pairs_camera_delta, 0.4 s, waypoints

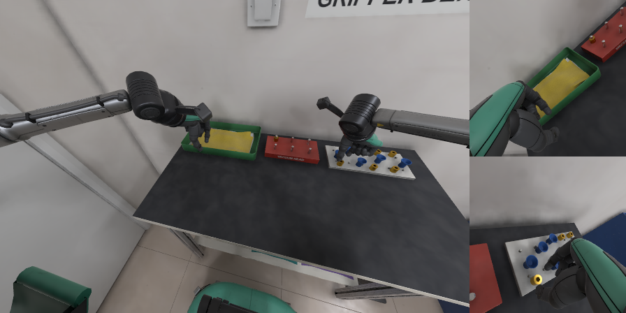R 361 -4 513, 5 69 73, 90 -35 27, 15, tips 15 26 124, 15 68 126, 6 43 74, -10 40 66, -22 39 59. L -96 -41 480, 5 69 73, -36 69 -63, 12, tips 15 -27 124, 15 -66 126, 6 -43 74, -10 -40 66, -21 -39 60. Base. Head 14 35. Camera 446, -5 -68 -73

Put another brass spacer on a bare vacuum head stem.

R: position x=+1 y=+19 z=+21 rotation rx=-0.5 ry=+0.4 rz=+0.4 grip=-1 thumb thumb_x=+0 thumb_y=+0 thumb_z=+0 index index_x=+0 index_y=-1 index_z=+0 middle middle_x=+0 middle_y=+0 middle_z=+0 ring ring_x=+0 ring_y=+0 ring_z=+0 little little_x=+0 little_y=+0 little_z=+0 | L: position x=+0 y=+0 z=+0 grip=+1 thumb thumb_x=+0 thumb_y=+0 thumb_z=+0 index index_x=+0 index_y=+0 index_z=-1 middle middle_x=+0 middle_y=+0 middle_z=+0 ring ring_x=+0 ring_y=+0 ring_z=-1 little little_x=+0 little_y=+0 little_z=+0 | base forward=+0 left=+0 turn_left=+0.0
